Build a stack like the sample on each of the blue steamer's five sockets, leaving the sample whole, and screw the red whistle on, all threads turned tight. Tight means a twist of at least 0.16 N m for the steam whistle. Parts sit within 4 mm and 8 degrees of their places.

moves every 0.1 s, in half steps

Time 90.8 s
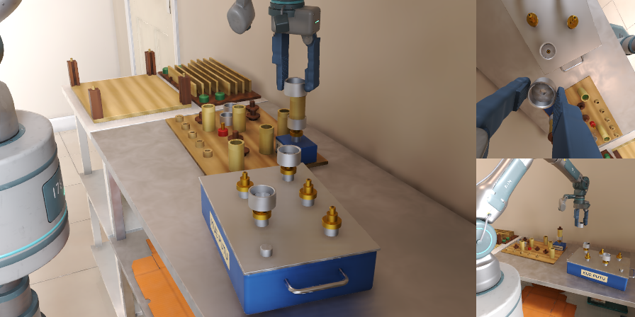C525 R523581498500600501413500549045e433481500

R513492362
R513516368
R513546379
R511572404
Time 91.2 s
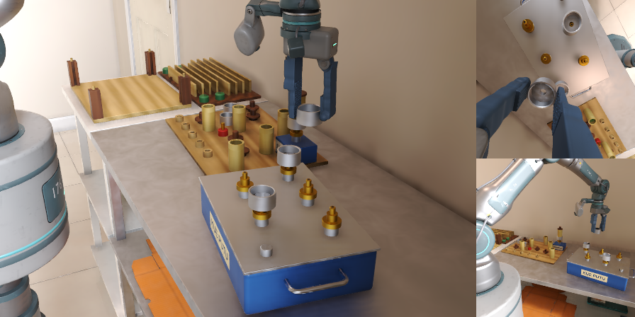C525 R526587470499600501413499549045e438486487

R507588438
R503580468
R499558491
R497532501
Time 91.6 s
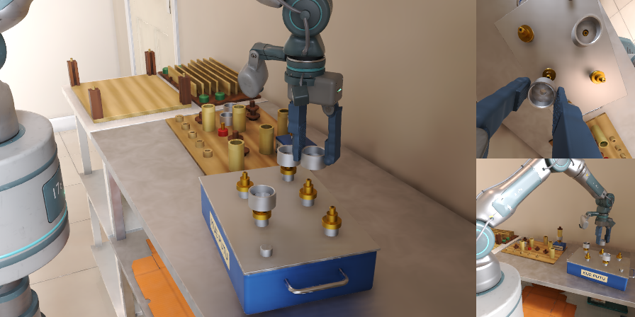C525 R527603463500600500413500549045e444494482

R497512503
hold
hold
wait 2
R498498506
